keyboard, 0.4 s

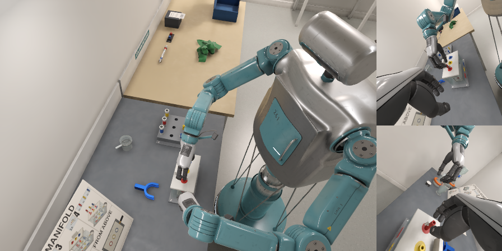R 42 902 494, -2 99 -11, -38 -11 -92, 19, tips 15 30 124, 24 64 125, 6 65 125. L 52 855 318, 0 100 0, 41 0 -91, 28, tips 15 -25 125, 21 -68 125, 4 -69 125. Base. Camera 1066, 5 77 63, 100 -6 0

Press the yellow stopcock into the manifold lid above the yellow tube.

R> a1 r5 w75 i2 q2 x1
